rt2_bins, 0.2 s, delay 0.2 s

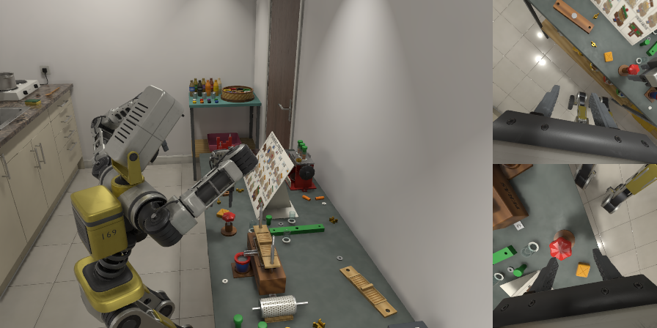R 407 6 136, -1 0 -100, -76 66 0, 66. L 295 271 333, 30 0 -96, 0 -100 0, 57. Base. Camera -307 -1011 911, 58 69 -43, 77 -63 2

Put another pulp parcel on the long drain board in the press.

0 139 141 124 128 128 99 102 128 128 128 128 128 128 124 128 128 128
